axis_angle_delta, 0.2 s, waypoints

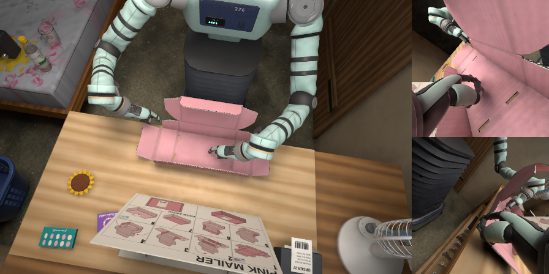R 447 -243 782, 0 0 -100, 0 100 0, 0, tips 28 66 79, 24 92 102, 4 34 54. L 536 63 770, 0 4 -100, 1 100 4, 0, tips 27 -66 79, 24 -92 101, 4 -33 53. Base. Camera 820 -4 1600, -39 -1 -92, -14 99 5

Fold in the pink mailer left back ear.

right position: 0.0 0.2 -0.3; rotation: -0.10 0.21 -0.97 0.7; thumb: 0.0 0.2 0.0; middle: 0.0 0.0 0.0
left position: 0.0 0.1 -0.7; rotation: 1.00 -0.05 -0.02 1.8; thumb: 0.1 0.0 0.1; index: 0.0 0.0 0.0; middle: 0.0 0.0 0.0
base: 0.1 0.0 0.0
